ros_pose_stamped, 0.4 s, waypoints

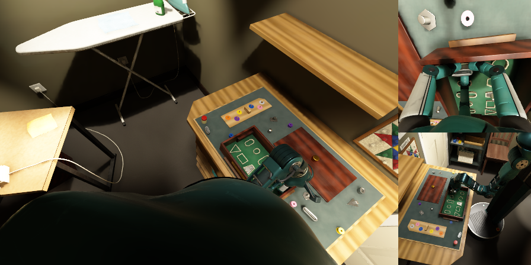R 390 -194 43, 5 -6 -100, -32 94 -7, 20, tips 0 -17 152, 15 9 152, -18 10 152. Base. Camera 91 29 702, 47 22 -86, 43 -90 0
pose: {position: {x: 0.3899, y: -0.1937, z: 0.0432}, orientation: {x: -0.163, y: 0.986, z: -0.034, w: 0.021}}
gripper: {position: 0.0197}
thumb: {thumb_x: 0.0000, thumb_y: -0.0167, thumb_z: 0.1515}
index: {index_x: 0.0149, index_y: 0.0086, index_z: 0.1519}
middle: {middle_x: -0.0178, middle_y: 0.0103, middle_z: 0.1524}
base: {forward: 0.0000, left: 0.0000, turn_left: 0.000}

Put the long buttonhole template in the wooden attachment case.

pose: {position: {x: 0.3899, y: -0.1937, z: 0.0381}, orientation: {x: -0.163, y: 0.986, z: -0.033, w: 0.021}}
gripper: {position: 0.0045}
thumb: {thumb_x: -0.0010, thumb_y: -0.0147, thumb_z: 0.1505}
index: {index_x: 0.0069, index_y: 0.0086, index_z: 0.1489}
middle: {middle_x: -0.0068, middle_y: 0.0053, middle_z: 0.1474}
